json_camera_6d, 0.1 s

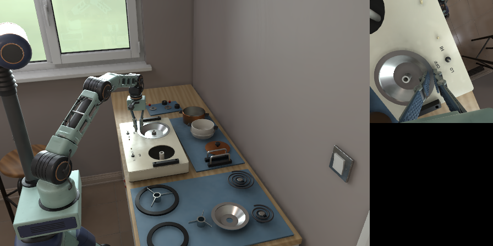R -255 26 1828, 0 87 49, -100 2 -5, 13. Base. Camera 1009, 0 -87 -49
{"arm": {"position": [-0.255, 0.026, 1.828], "rotation": [0.052, 0.490, -0.870, -0.999, 0.024, -0.046], "gripper": 0.013}, "base": [0.000, 0.000, 0.000]}

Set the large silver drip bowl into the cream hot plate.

{"arm": {"position": [-0.255, 0.026, 1.828], "rotation": [0.052, 0.490, -0.870, -0.999, 0.024, -0.046], "gripper": 0.026}, "base": [0.000, 0.000, 0.000]}
